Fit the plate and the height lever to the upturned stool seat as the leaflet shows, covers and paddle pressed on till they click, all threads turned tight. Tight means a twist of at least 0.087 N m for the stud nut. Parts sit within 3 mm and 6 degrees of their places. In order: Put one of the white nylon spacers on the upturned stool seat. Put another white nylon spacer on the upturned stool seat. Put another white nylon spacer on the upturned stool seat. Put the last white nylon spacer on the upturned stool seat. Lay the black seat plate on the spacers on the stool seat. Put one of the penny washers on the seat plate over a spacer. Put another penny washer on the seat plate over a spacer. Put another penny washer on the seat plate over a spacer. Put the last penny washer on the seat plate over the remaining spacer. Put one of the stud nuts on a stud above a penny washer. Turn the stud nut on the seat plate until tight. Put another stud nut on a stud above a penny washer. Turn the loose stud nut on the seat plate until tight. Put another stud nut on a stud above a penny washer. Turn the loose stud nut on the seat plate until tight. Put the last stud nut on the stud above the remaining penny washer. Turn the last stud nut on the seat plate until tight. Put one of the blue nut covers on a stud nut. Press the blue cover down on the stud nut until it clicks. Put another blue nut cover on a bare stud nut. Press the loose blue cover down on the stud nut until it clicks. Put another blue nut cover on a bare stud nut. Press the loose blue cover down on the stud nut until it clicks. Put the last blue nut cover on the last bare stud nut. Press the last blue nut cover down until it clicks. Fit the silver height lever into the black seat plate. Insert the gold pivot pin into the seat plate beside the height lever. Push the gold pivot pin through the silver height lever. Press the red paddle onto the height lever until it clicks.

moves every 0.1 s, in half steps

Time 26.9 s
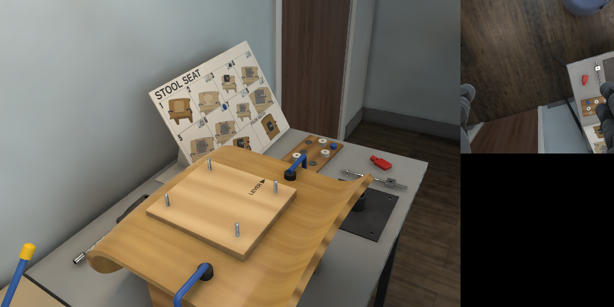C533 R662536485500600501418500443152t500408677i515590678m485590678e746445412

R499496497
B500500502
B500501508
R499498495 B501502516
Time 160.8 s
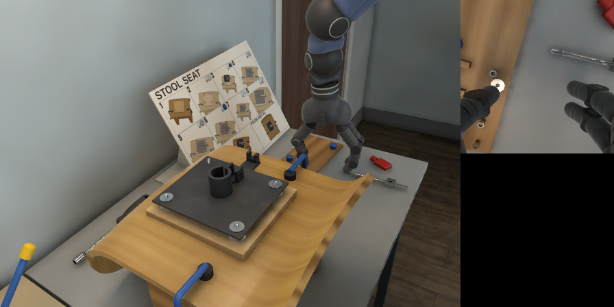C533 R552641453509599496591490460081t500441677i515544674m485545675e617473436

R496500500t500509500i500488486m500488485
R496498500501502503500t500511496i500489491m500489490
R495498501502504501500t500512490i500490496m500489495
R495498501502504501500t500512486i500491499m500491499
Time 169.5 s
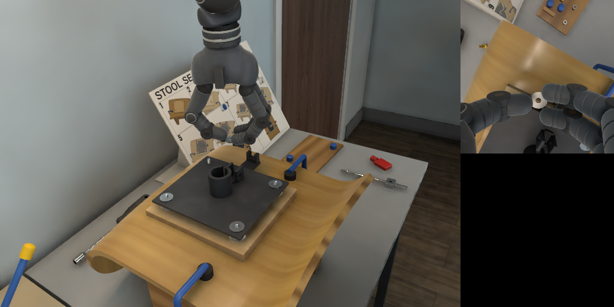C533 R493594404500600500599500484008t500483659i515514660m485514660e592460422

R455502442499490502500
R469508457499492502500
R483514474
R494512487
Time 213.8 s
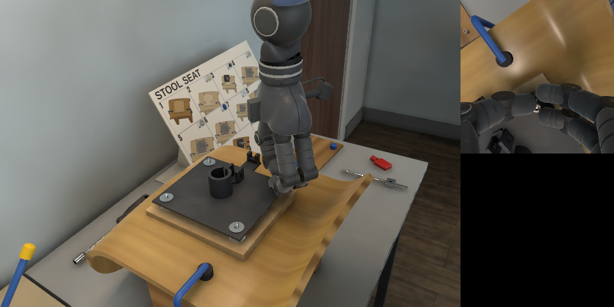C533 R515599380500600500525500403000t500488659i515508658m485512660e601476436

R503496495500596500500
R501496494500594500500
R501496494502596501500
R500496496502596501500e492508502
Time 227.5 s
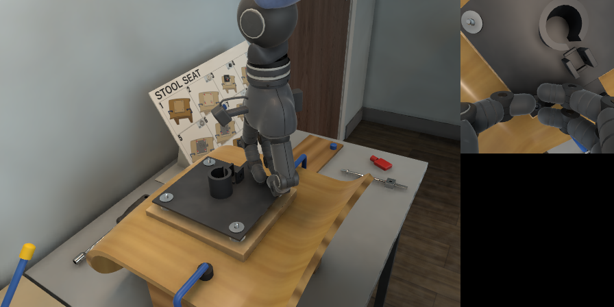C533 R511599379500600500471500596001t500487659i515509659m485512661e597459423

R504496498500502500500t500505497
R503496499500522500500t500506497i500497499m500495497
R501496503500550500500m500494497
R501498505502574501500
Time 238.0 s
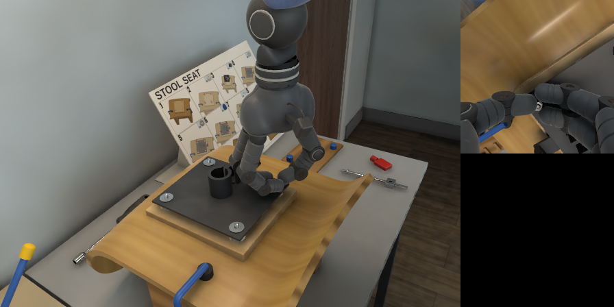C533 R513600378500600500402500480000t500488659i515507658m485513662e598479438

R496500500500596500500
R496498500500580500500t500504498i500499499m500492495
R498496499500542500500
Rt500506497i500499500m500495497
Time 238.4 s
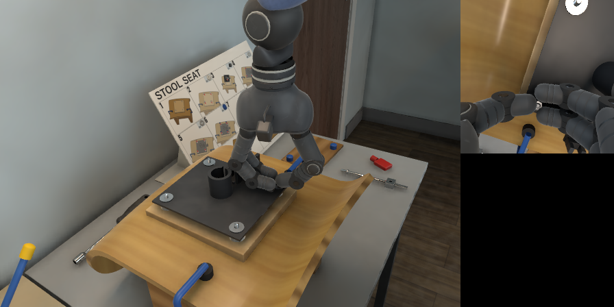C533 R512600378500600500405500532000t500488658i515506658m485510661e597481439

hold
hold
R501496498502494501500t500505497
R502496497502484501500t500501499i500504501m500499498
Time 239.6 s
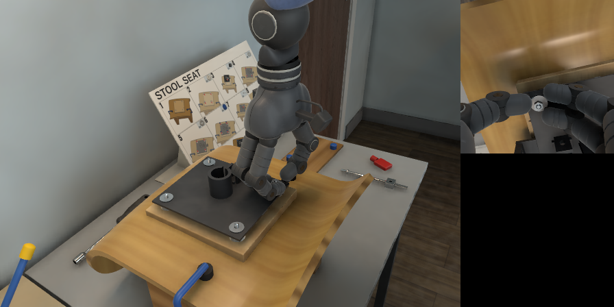C533 R514600379500600500428500430011t500482658i515516660m485516660e599477436

R505496503500406500500e509492496
R505498503500406500500
R504498505498406499500
R503496506498406499500
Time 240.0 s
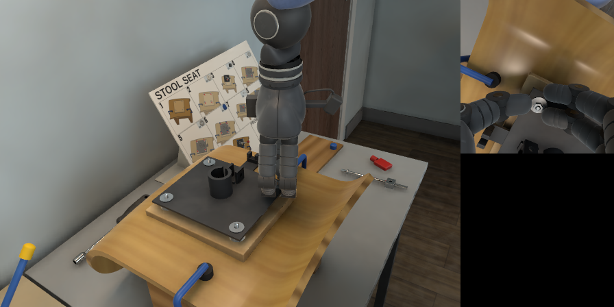C533 R515600380500600500490500401011t500482658i515516660m485516660e601475435

R501496505500406500500e504488493
R501496503500406500500
R499496502500406500500
R498498503499406502500
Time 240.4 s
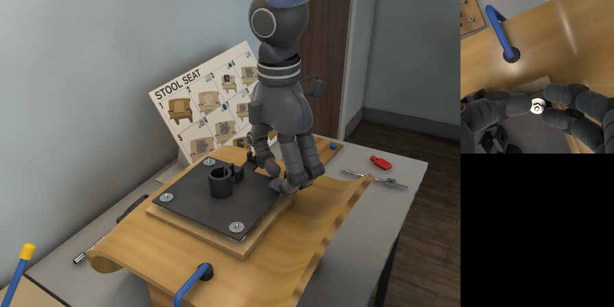C533 R514600381500600500557500418011t500482658i515516660m485516660e601472433

R498494503499406502500e502488492
R498488503500406500500
R496486500500404500500
R497492498500404500500
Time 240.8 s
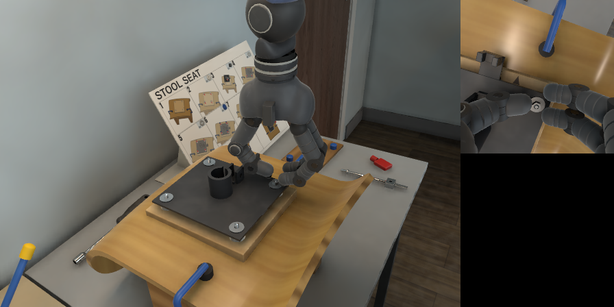C533 R513598382500600500597500475011t500482658i515516660m485516660e601468431

R497498498500404500500
R497502498500402500500e492492491
R495506497498402499500
R496504495497402501500
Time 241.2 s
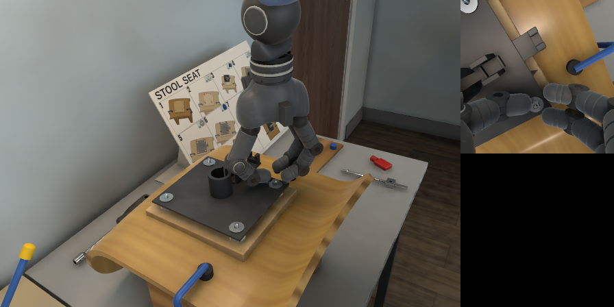C533 R512599382501600500589499545011t500482658i515516660m485516660e599466429

R497500494499402502500e493490492
R500498493499402502500
R501496491500404500500
R502496492500404500500
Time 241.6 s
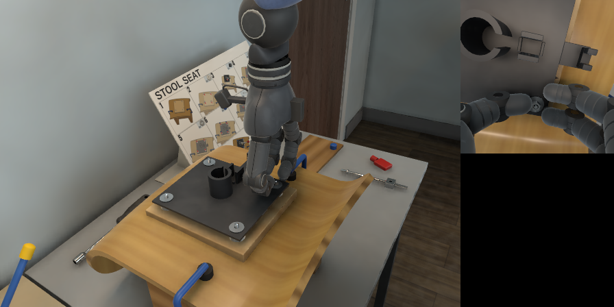C533 R511600381500600500536500593011t500482658i515516660m485516660e598463426

R502496492500402500500
R502498492498404499500e497488489
R503498495498434499500
R502496497499474502500
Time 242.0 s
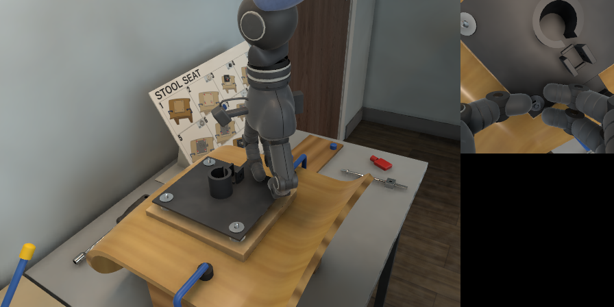C533 R511600380501600500473500596011t500482658i515516660m485516660e597460423

hold
hold
Rt500503500i500497500m500498500
Rt500506500i500495500m500495500
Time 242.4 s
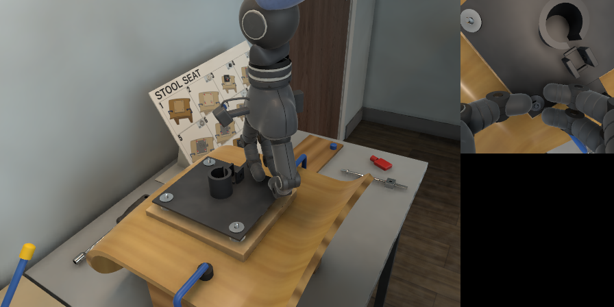C533 R511600380500600500471500596010t500483658i515516660m485516660e598460424

Ri500495500
Rt500504500i500495500m500495500
Rt500499500i500495500m500495500
R503498499t500500499i500500499m500499499
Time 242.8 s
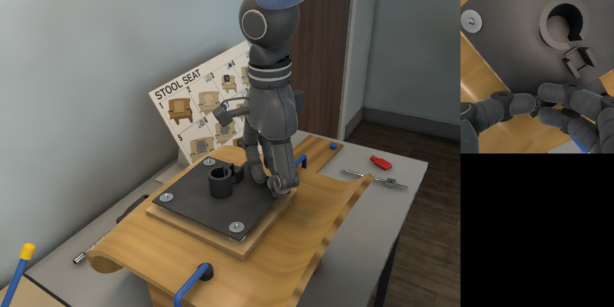C533 R511600379500600500471500596002t500486659i515509660m485512661e598460423

Rt500502498i500500499m500498498
Rt500505497i500499498m500497497
R504496498500502500500t500505497i500498498
R503496499500522500500i500497499m500495498
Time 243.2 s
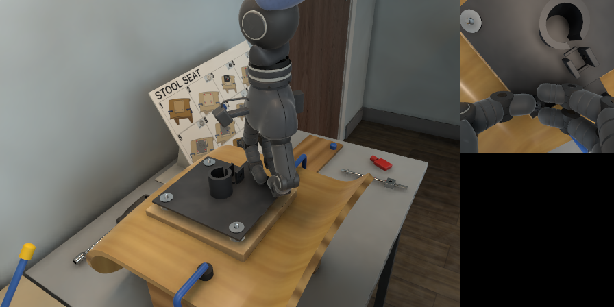C533 R511600379500600500471500596001t500487658i515509659m485512660e598460424

R501496503500548500500t500505497
R501496505500574500500m500494497
R503498506502590501500
R503498506502596501500
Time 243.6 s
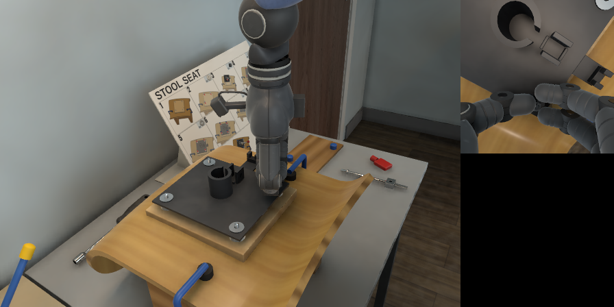C533 R511600380500600499512501599000t500487659i515506658m485512661e598463426

R506498506501600498500e500514512
R506498506500600500500e503512511
R506498506502600501500e504516514
R509498505502598501500
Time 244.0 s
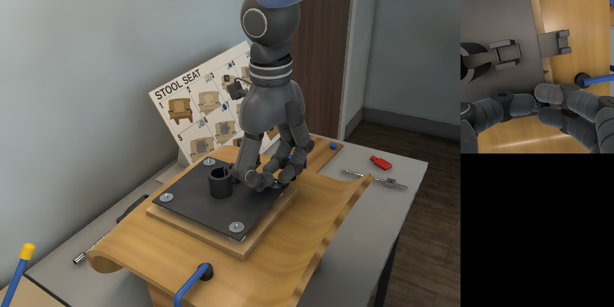C533 R511600381500600500581500558000t500487658i515506658m485512660e600465428

R510498503501598498500
R510498503501598498500
R509498501502596501500
R510498499502594501500
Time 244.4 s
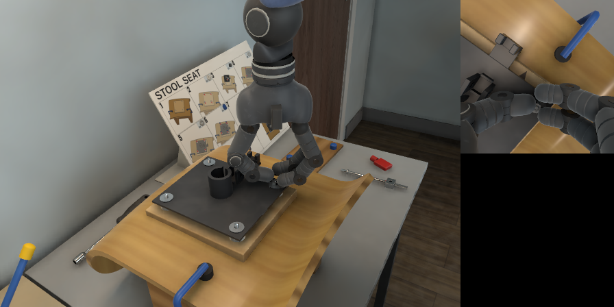C533 R513600382500600500599500490000t500487658i515506658m485512660e601469431

R510498499500594500500i500499500m500494497e502512508
R509498496501594498500
R509498496501596498500
R507498495500596500500
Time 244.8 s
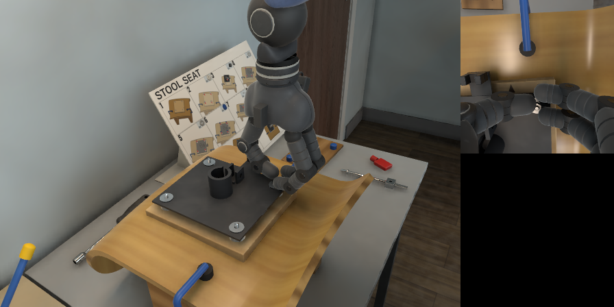C533 R514600381500600500569500428000t500487658i515506658m485512660e601471433

R507498495502594501500
R506498494502594501500
R504498493500594500500e496512507
R502498492500594500500
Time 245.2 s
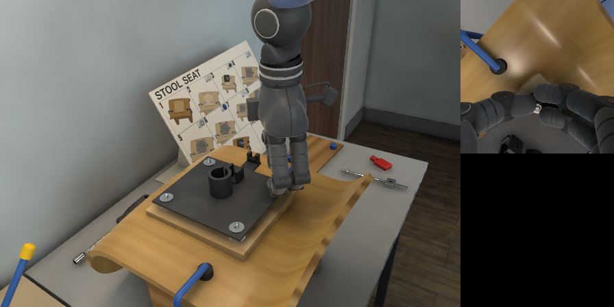C533 R515600380500600500505500400000t500488658i515505658m485513661e601474435

R501498494500594500500
R500498493500594500500t500504499m500492496
R499498495500594500500
R499498495502596501500
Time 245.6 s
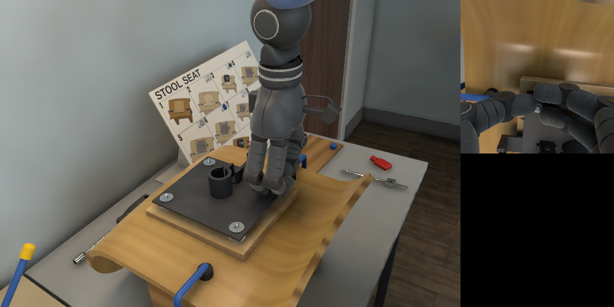C533 R514600379500600500440500420000t500488658i515505658m485513661e600477437

R498498496503596499500m500491495e490510506
R496500495500596500500
R495500497500594500500
R496498500500596500500
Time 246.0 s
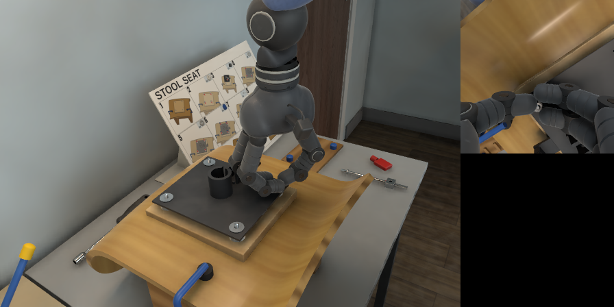C533 R513600378500600500404500471000t500488659i515505658m485513661e598479438

R496498500500596500500e494512506
R497498501502580501500
R500498500502542501500
R501498498500512500500
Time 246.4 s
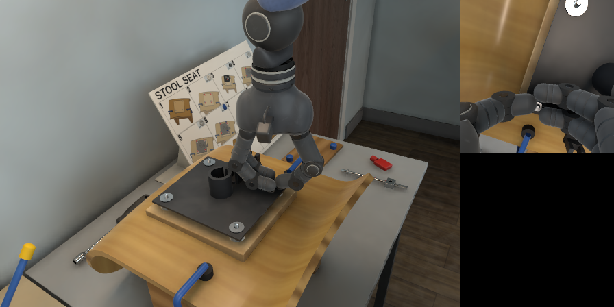C533 R512600378500600500405500532000t500488659i515505658m485513661e597480438

hold
R503498499
R503498499500496500500t500502499m500495498
R503498499500492500500t500501500m500499500
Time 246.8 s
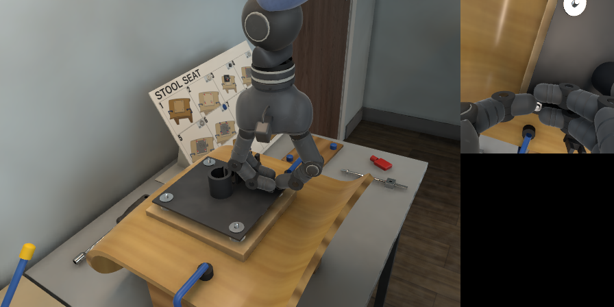C533 R512600378500600500406500533000t500488659i515505658m485513661e596481438

R503498499500478500500t500499500i500501500m500501500
R505498499499458502500t500497500i500503500m500503500
R508498498499438502500t500496500i500505500m500505500
R508498498500418500500t500495500i500505500m500505500
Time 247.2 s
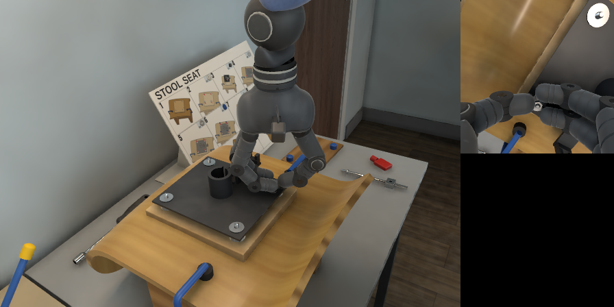C533 R513600378500600500401500511002t500486659i515507658m485514661e598480438

R507496500500408500500i500504500m500502500e506488494
R509496501500404500500t500497500
R508496502500406500500t500499500i500503501
R508498502500404500500i500503502m500499500
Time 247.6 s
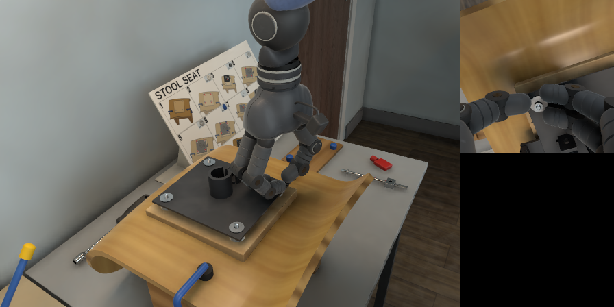C533 R514600379500600500421500438011t500481659i515512658m485517660e599477437

R507498504498406499500t500501500i500503502e507492495
R505496503498406499500i500503501e508488493
R504496505500406500500
R504498505500406500500
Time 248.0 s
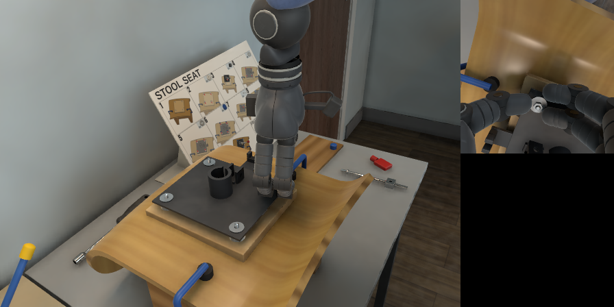C533 R515600380500600500479500402011t500482659i515516660m485516660e601474435

R501498505500406500500
R500496504500406500500
R500496504500404500500e503490495
R501496503500406500500
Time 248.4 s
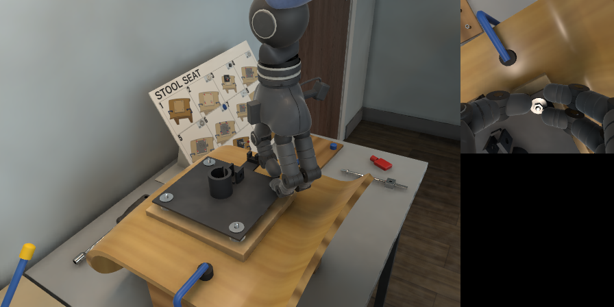C533 R514600381500600500540500408011t500482659i515516660m485516660e601472434

R499496502500406500500
R496492502500406500500e502488492
R496488502498406499500e503484490
R497488501498404499500e502486489
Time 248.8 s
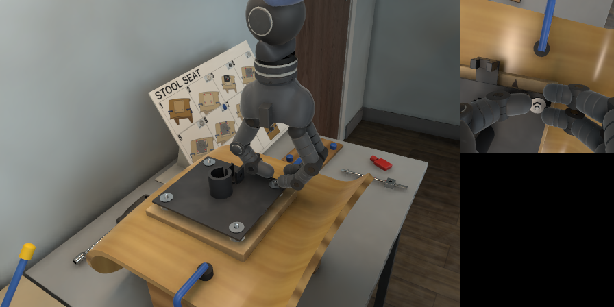C533 R513599382501600500593499464011t500482659i515516660m485516660e601469431

R497494498499404502500e498490492
R495500497499404502500
R495504497500402500500
R498506496500402500500
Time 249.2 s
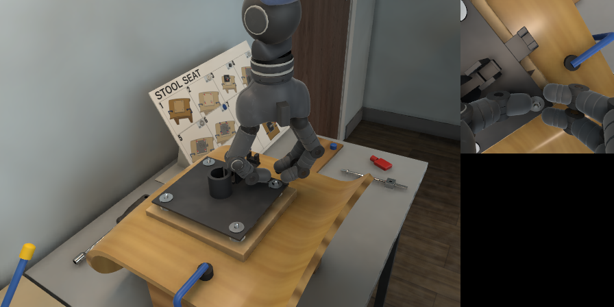C533 R512599382500600500594500535011t500483659i515516660m485516660e600466429

R499502495500402500500
R500498493497402501500e494490490
R498498492497402501500
R500496493500402500500
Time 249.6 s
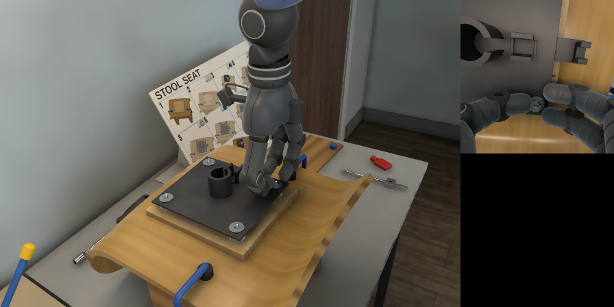C533 R511600381500600500554500584011t500483659i515516660m485516660e598463427

R500496493500402500500
R502498492499402502500
R504498493499416502500
R503496495500450500500
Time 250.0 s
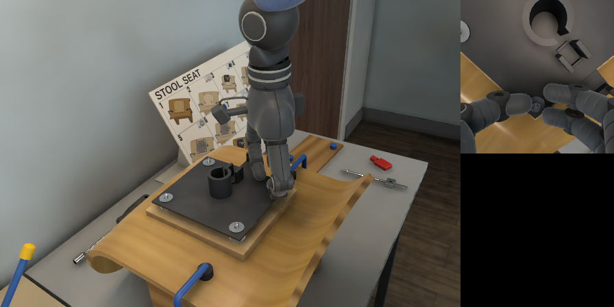C533 R511600380500600500478500598011t500483659i515516660m485516660e597461424

hold
hold
hold
Rt500505500i500495500m500495500
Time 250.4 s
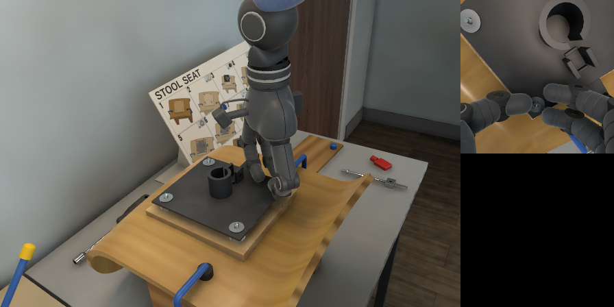C533 R511600379500600500471500596011t500483659i515516660m485516660e597461424

hold
Rt500505499i500495500m500494499
Rt500499499i500495500m500494499
Ri500495500m500499499
Rt500501499i500500499m500499499
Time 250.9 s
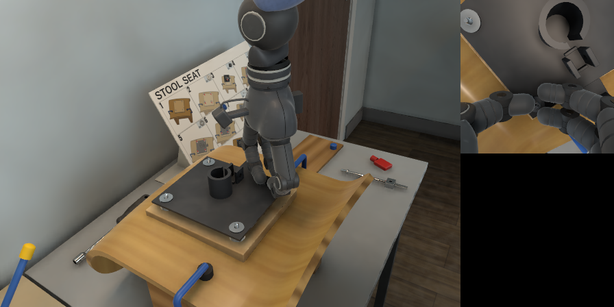C533 R511600380500600500471500596002t500485658i515508660m485511660e597461424

R504498498t500504498i500500498m500497498
hold
R503496499500508500500t500504498
R502496501500532500500i500499500m500496498e501504503
R503498502500558500500
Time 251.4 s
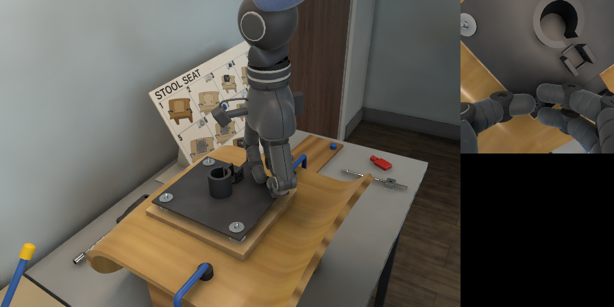C533 R511600380500600500481500598001t500486658i515508658m485512660e597461424

R502496504500580500500t500504498m500495498
R503496506502594501500t500505498i500499500
R504498505502598501500t500505497m500494497
R506498506502598501500e505516515
